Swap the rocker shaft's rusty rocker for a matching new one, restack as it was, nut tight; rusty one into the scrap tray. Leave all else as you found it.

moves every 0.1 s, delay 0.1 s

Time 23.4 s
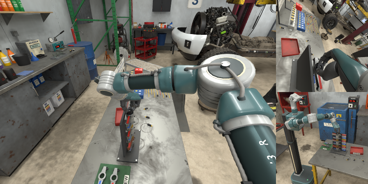C533 R489601364500600500559500580017t522531624i524563625m504562625r490541557l478541551e550533310

R499499499500466500500r500502499
R498499499500460500500t491538481
R498499499500453500500e542508492
R499499499500450500500
R501499499500452501500t496538481i496483493m498480490e535514492
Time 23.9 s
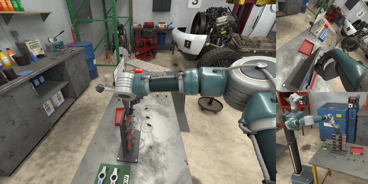C533 R489601364501600500482500598017t516530624i525560625m507565626r490543556l478542551e568536306

R502499500500455501500
R502499501501458500500t501538481m498478489
R502499502500460500500
R502499502500460500500
R501499503500459500500m502477488e497546509
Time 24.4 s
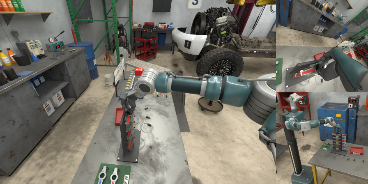C533 R489601364500600500422500563016t515531624i524560624m503564625r490543556l478542551e578547306

R501499503500457500500e487555512
R502500504499454500500
R501500503499452500500
R500500503500458500500t496537481m506479489
R500500502500467500500
